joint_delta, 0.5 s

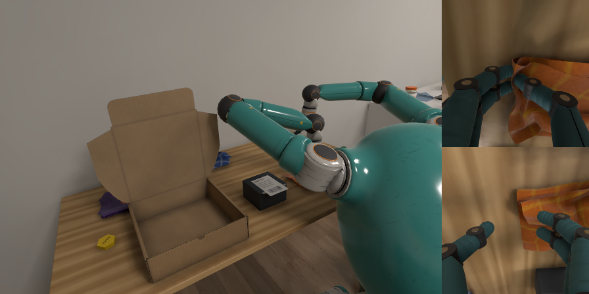R joints 130 47 -75 99 106 -88 -107, 474 6 896, -2 10 -99, -99 -14 0, 54, tips 0 -36 145, 12 35 147, -12 35 147. L joints 139 61 -92 141 -74 71 115, 300 85 830, -7 -1 -100, 98 17 -7, 0, tips 0 7 145, 12 -9 147, -12 -8 147. Torso joints 323. Base. Camera -398 628 1362, 89 -25 -39, -30 -95 -9

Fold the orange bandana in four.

R524482471510502508691501t500500500i500501500m500500500 L498499499500498499500500t500473484i500522488m500522489 T501
